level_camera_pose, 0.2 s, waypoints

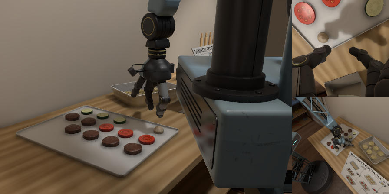R 38 322 888, 0 100 2, -42 -2 91, 45, tips 0 -35 176, 30 124 157, 0 33 178, -30 125 157. Camera 398, 1 31 95, 100 -2 0
R509581472500600502458498591045t500500500i500500500m500500500r500500500

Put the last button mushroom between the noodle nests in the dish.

R511583463500600500444500583045t500501500i500501500
